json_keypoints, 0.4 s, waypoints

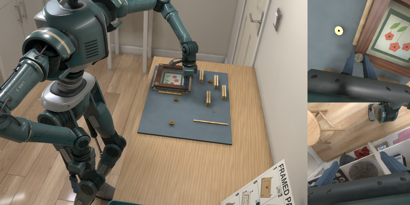R 222 -352 16, 0 -1 -100, 1 100 -1, 110. L 428 330 63, 0 -1 -100, -33 95 -1, 22. Base. Camera 702 -1020 1003, -25 75 -61, 94 34 4
{"right": {"points": [222.2, -351.5, 135.8, 221.7, -417.4, 16.3, 222.7, -287.4, 15.4]}, "left": {"points": [427.7, 330.6, 182.9, 420.9, 349.7, 62.8, 434.8, 309.7, 63.1]}, "base": [0.0, 0.0, 0.000]}

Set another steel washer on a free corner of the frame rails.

{"right": {"points": [221.9, -352.7, 136.2, 221.9, -417.6, 16.2, 221.9, -287.6, 16.3]}, "left": {"points": [428.0, 330.0, 181.1, 418.4, 356.8, 61.1, 437.0, 302.5, 61.2]}, "base": [0.4, -0.1, 0.000]}
